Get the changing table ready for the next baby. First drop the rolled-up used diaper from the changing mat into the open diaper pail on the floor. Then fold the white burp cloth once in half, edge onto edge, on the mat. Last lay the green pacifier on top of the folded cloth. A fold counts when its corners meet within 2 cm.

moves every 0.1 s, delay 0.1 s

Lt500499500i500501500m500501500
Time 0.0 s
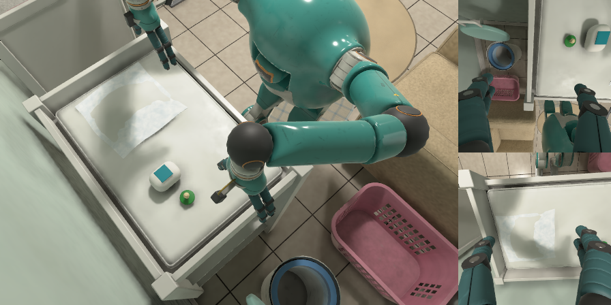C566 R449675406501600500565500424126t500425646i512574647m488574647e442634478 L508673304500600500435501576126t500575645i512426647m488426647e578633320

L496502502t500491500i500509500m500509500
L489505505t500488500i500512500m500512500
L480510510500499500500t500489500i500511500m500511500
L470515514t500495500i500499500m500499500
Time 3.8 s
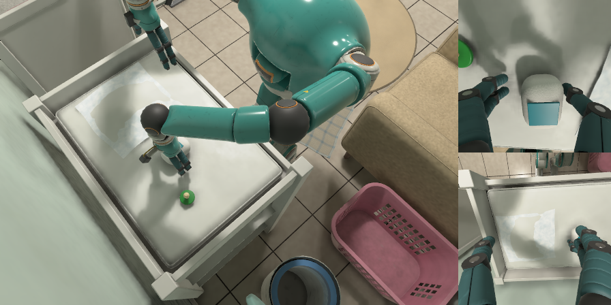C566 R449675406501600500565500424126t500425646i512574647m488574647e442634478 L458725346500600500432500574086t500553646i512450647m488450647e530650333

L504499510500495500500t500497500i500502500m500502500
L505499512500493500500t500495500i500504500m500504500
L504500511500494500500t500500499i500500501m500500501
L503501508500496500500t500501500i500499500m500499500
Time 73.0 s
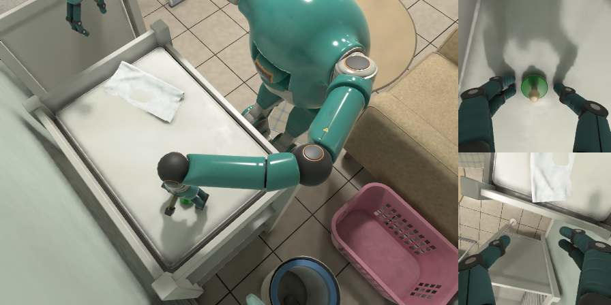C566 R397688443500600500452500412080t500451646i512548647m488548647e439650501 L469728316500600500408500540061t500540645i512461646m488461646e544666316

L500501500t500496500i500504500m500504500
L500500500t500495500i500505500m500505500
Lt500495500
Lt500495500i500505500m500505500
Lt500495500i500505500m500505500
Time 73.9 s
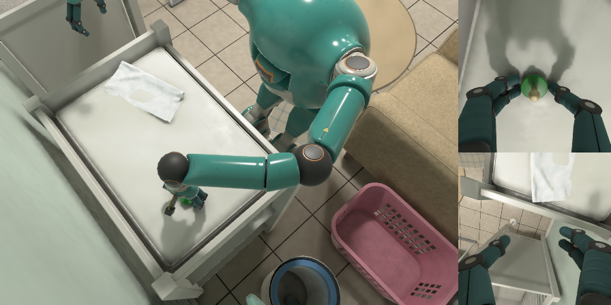C566 R397688443500600500452500412080t500451646i512548647m488548647e439650501 L469728316500600500408500540043t500530646i512469646m488471646e544666316

Lt500499500i500505500m500499500
Li500505500m500499500
Lt500496499i500501500m500503500
Lt500492498i500503499m500506499
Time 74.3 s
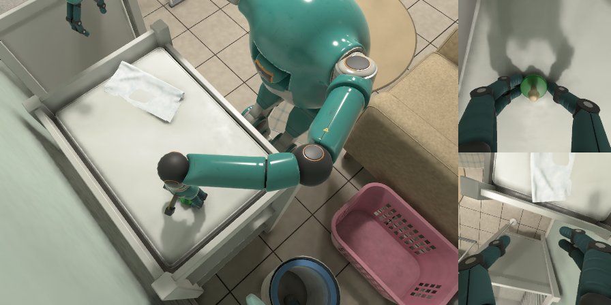C566 R397688443500600500452500412080t500451646i512548647m488548647e439650501 L469727316500600500408500540039t500529646i512473647m488471647e544666316

L500500500t500491498i500504499m500506499
L500499500
L500492500i500505498m500506498
L500483501m500507498
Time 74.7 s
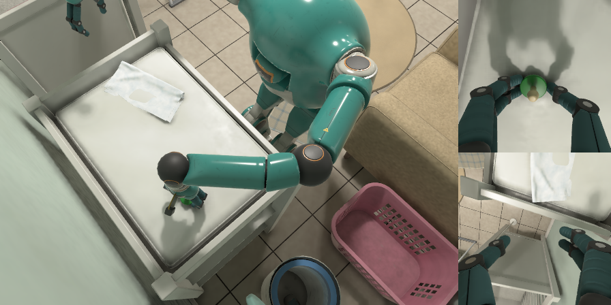C566 R397688443500600500452500412080t500451646i512548647m488548647e439650501 L469727316501600500408500540037t500527645i512473647m488472647e544666316

L498473505t500492498i500506499
L496469512
L490475527
L485486540
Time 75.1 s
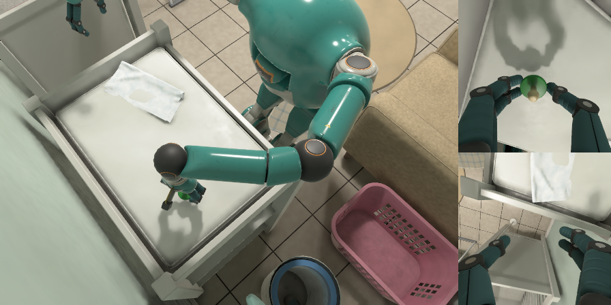C566 R397688443500600500452500412080t500451646i512548647m488548647e439650501 L469717318500600500408500540037t500527646i512473646m488472646e543661318

L482495548t500491498
L481498549m500507499
L481499550e478495521
L482499550i500507498e476494524
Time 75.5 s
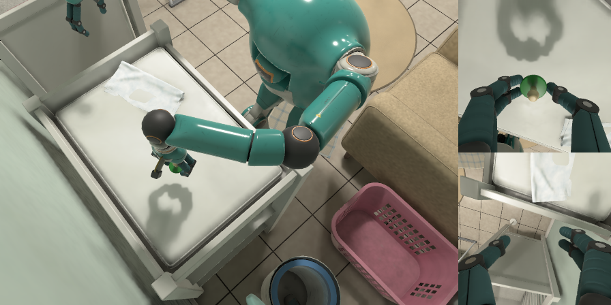C566 R397688443500600500452500412080t500451646i512548647m488548647e439650501 L461713338501600500408500540037t500527646i512473647m488472647e535659325

L482499550m500508498
L481500550t500491497
L481499551
L482499550
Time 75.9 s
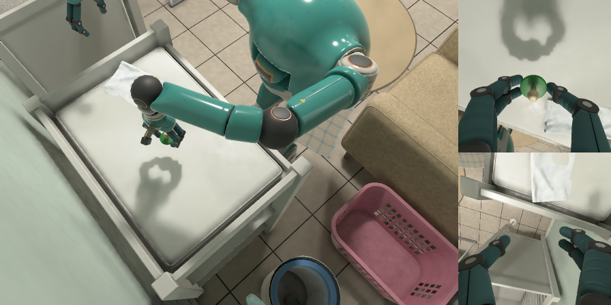C566 R397688443500600500452500412080t500451646i512548647m488548647e439650501 L453713360501600500408501540037t500527646i512474646m488473647e524657336

L481499550
L481499549m500508498
L481500551t500490497
L482500550
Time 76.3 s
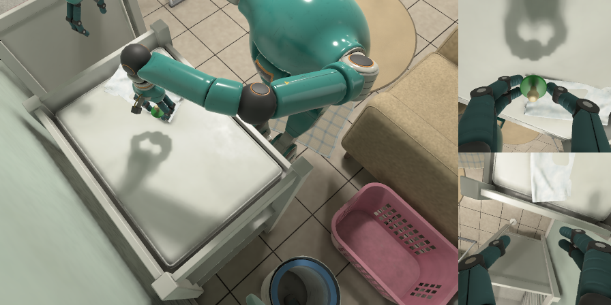C566 R397688443500600500452500412080t500451646i512548647m488548647e439650501 L445713382501600500408501540037t500527645i512474646m488473647e514658352

L484503545
L486508537
L491518523
L496526509
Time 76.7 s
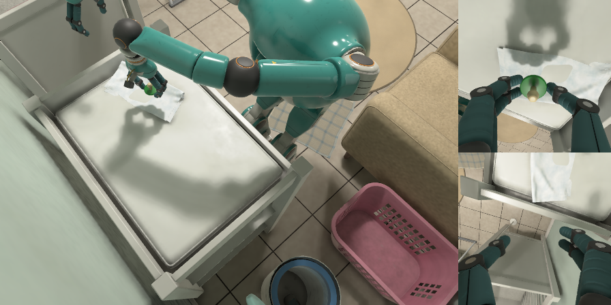C566 R397688443500600500452500412080t500451646i512548647m488548647e439650501 L438714401501600500408501540036t500527645i512474646m488473647e506661372

L499524501
L500518500
L500513500
L500510500
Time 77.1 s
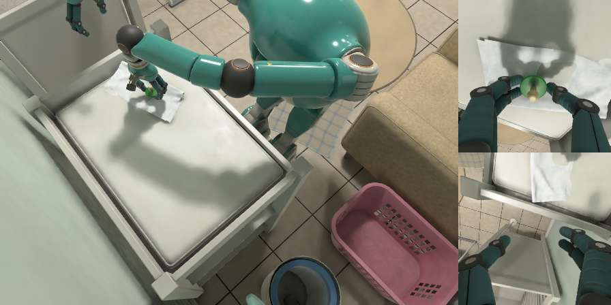C566 R397688443500600500452500412080t500451646i512548647m488548647e439650501 L437724404501600500408500540036t500527645i512474646m488473647e505666373

L500506500
hold
hold
hold
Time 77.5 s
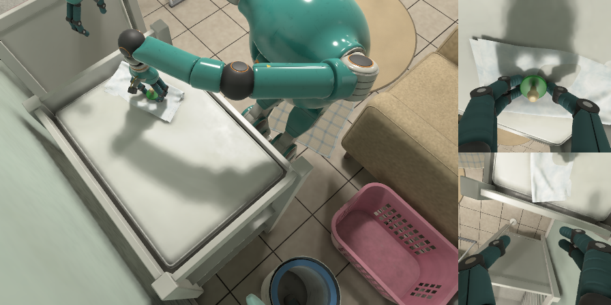C566 R397688443500600500452500412080t500451646i512548647m488548647e439650501 L437727404500600500408500540036t500527645i512474646m488473647e505667372

Lt500495499i500504499m500504499
Lt500499500i500501500m500501500
Lt500502500i500499500m500499500
L500499500t500503500i500497500m500497500
Lt500503500i500496500m500496500
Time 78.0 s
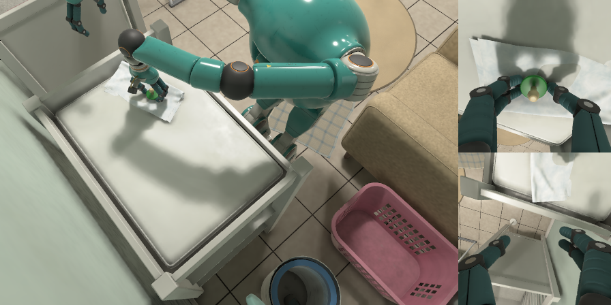C566 R397688443500600500452500412080t500451646i512548647m488548647e439650501 L437727404500600500408500540040t500529646i512472647m488471647e505667372

Lt500507500i500492500m500492500
Lt500509500i500491500m500492500
hold
hold
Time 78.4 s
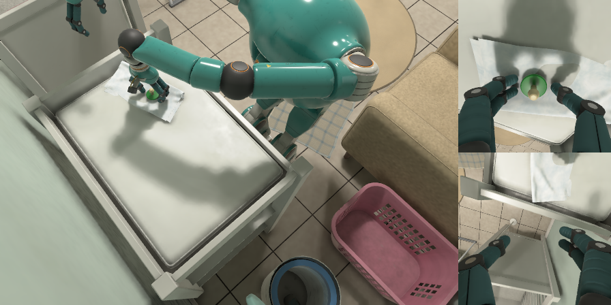C566 R397688443500600500452500412080t500451646i512548647m488548647e439650501 L437726404500600500408500540055t500537646i512464647m488464647e505667372

Lm500499500
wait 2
L500499500
hold
L500495500
L500489500
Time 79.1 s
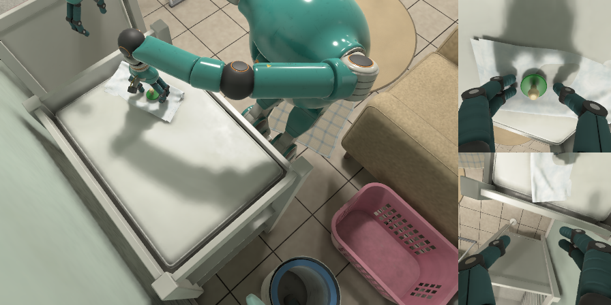C566 R397688443500600500452500412080t500451646i512548647m488548647e439650501 L437726404500600500408500540060t500539645i512462646m488462647e505667372

L501481500
L502475500
L505470499
L509467499
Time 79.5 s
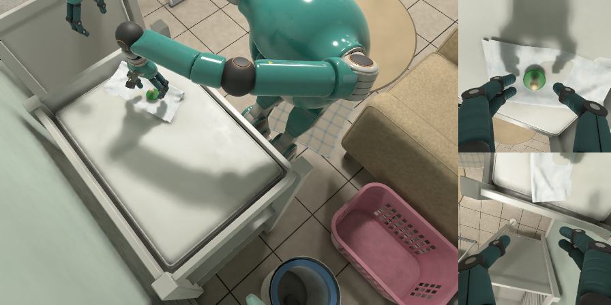C566 R397688443500600500452500412080t500451646i512548647m488548647e439650501 L437719404500600500408500540060t500539645i512462646m488462647e506663373

L514463499
L520460499
L522461498
L520465498
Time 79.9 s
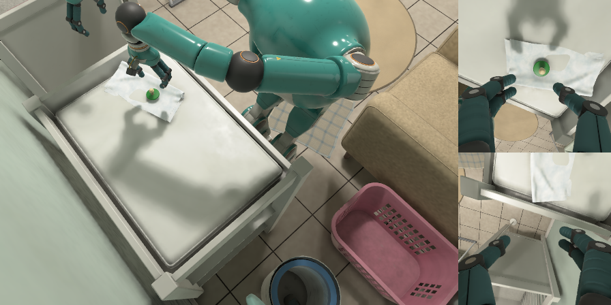C566 R397688443500600500452500412080t500451646i512548647m488548647e439650501 L443703403500600500408500540060t500539645i512462646m488462647e509653369

L516472499e511480493
L511481499
L507488499
hold
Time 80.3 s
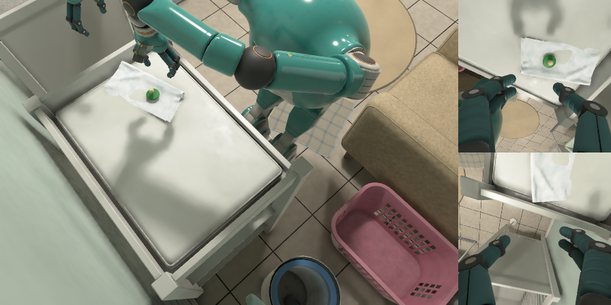C566 R397688443500600500452500412080t500451646i512548647m488548647e439650501 L450690402500600500408500540060t500539645i512462646m488462647e514645365

L500499500
hold
hold
hold
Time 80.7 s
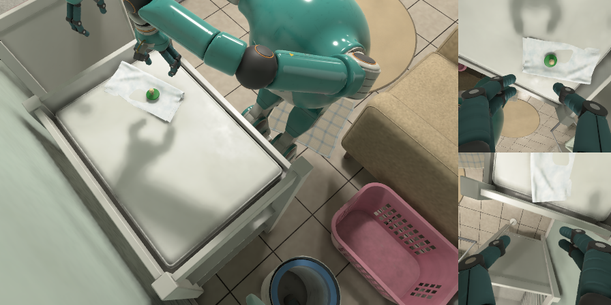C566 R397688443500600500452500412080t500451646i512548647m488548647e439650501 L451689402500600500408500540060t500539645i512462646m488462647e514644365

hold
hold
hold
hold
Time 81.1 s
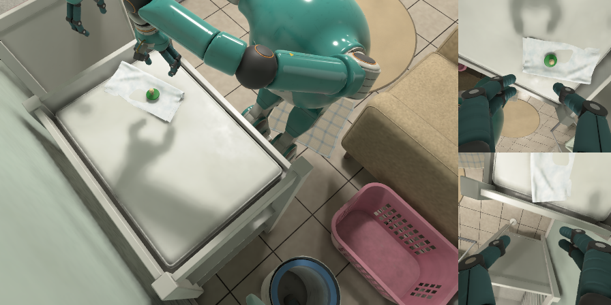C566 R397688443500600500452500412080t500451646i512548647m488548647e439650501 L451689402500600500408500540060t500539645i512462646m488462647e514644365

hold
hold
hold
hold
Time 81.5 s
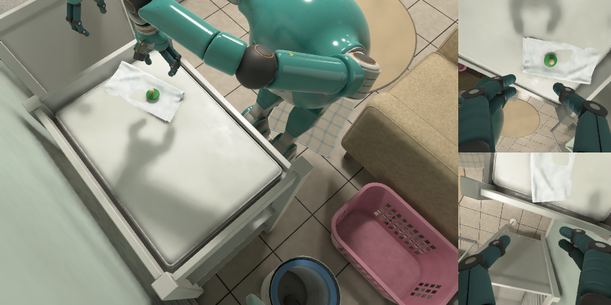C566 R397688443500600500452500412080t500451646i512548647m488548647e439650501 L451689402500600500408500540060t500539645i512462646m488462647e514644365

done
